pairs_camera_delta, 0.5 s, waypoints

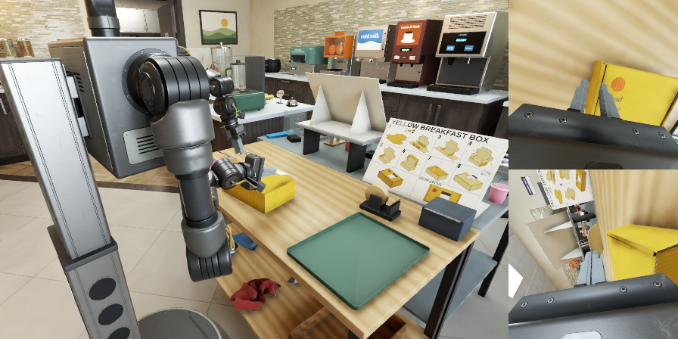R 64 6 987, 72 -4 69, -18 95 24, 0. L -66 -82 1231, 26 86 43, 66 16 -73, 22. Base. Camera 1349, -2 -91 -41

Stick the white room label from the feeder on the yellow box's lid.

R: position x=-75 y=-22 z=+77 rotation rx=+0.1 ry=-0.9 rz=-0.5 | L: position x=+0 y=+0 z=+0 | base forward=+0 left=+0 turn_left=+0.0
